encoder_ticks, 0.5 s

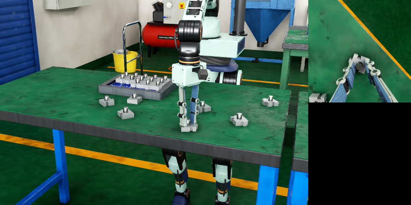R joints -12 70 -4 44 4 66 -53, 703 126 38, 0 1 -100, 88 -47 0, 28. Torso joints 405. Base. Camera 1763 445 480, -87 -36 -33, -38 92 0
1913,2846,2005,2547,2096,2796,1446,28,405,0,0,2048

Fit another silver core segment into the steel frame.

1912,2847,2004,2552,2094,2789,1447,0,405,0,0,2048
